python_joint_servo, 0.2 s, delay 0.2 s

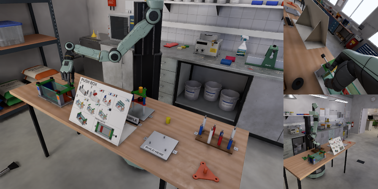R joints 94 39 68 37 -99 -74, 157 -629 135, 0 0 -100, 98 -20 0, 18, tips 20 31 149, 20 84 150, 8 53 89, -14 48 80. Torso joints 744. Base. Camera 1448 -273 734, -86 13 -49, 14 99 2
arm.servo_j([1.648, 0.676, 1.183, 0.651, -1.721, -1.300])
arm.gripper.move(0.018)
arm.move_thumb(0.020, 0.031, 0.149)
arm.move_index(0.020, 0.084, 0.150)
arm.move_middle(0.008, 0.053, 0.089)
arm.move_ring(-0.014, 0.048, 0.080)
torso.move(0.744)
base.move(0.000, 0.000, 0.000)

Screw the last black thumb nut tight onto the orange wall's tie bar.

arm.servo_j([1.615, 0.605, 1.305, 0.650, -1.752, -1.244])
arm.gripper.move(0.015)
arm.move_thumb(0.020, 0.032, 0.149)
arm.move_index(0.020, 0.080, 0.149)
arm.move_ring(-0.014, 0.048, 0.079)
base.move(0.000, 0.000, -0.001)
